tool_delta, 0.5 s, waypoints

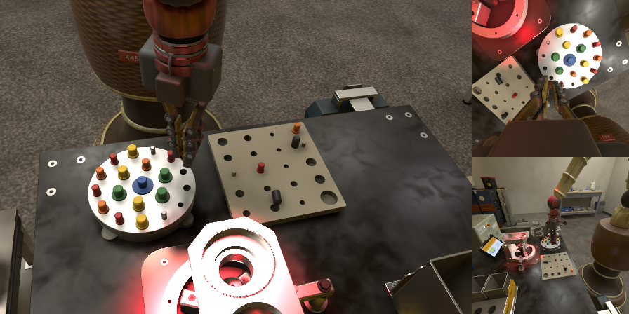R -41 456 400, 0 100 -1, -97 1 26, 8. Base. Camera 547, 6 76 65, 100 -8 0

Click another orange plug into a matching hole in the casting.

R501503505499500500492 B500500500
